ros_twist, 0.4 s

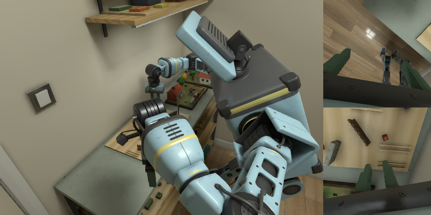R 489 -333 87, -1 0 -100, 100 -8 -1, 24. L 408 301 244, -1 0 -100, 0 -100 0, 110. Base. Camera 330 702 741, 10 -82 -56, -100 -9 -4

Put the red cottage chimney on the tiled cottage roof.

right_twist: {linear: {x: 0.073, y: 0.095, z: -0.063}, angular: {x: 0.00, y: 0.01, z: 0.26}}
right_gripper: {position: 0.024}
left_twist: {linear: {x: 0.000, y: 0.000, z: 0.000}, angular: {x: 0.00, y: 0.00, z: 0.00}}
left_gripper: {position: 0.110}
cmd_vel: {linear: {x: 0.000, y: 0.000}, angular: {z: 0.000}}
